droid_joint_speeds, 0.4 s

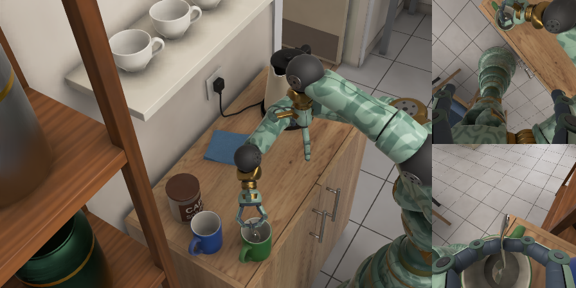R joints 84 46 -79 95 113 -51 48, 465 -48 135, 14 76 -64, 98 -18 0, 0, tips 0 -6 84, 0 4 84. L joints 157 -6 -121 56 -23 102 -38, 352 -67 404, 0 0 -100, 0 -100 0, 83, tips 0 50 96, 0 -49 97. Torso joints 312. Camera 586 568 1130, -7 -67 -74, -98 18 -8

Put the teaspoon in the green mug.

[-0.11, -0.02, -0.12, -0.06, 0.01, 0.15, -0.15, 1.00, 0.000, 0.000, 0.000, 0.000, 0.000, 0.000, 0.00, 0.00, 0.00, 0.00, 0.00, 0.00, 0.00, 0.00, 0.000, 0.000, 0.000, 0.000, 0.000, 0.000, -0.001]
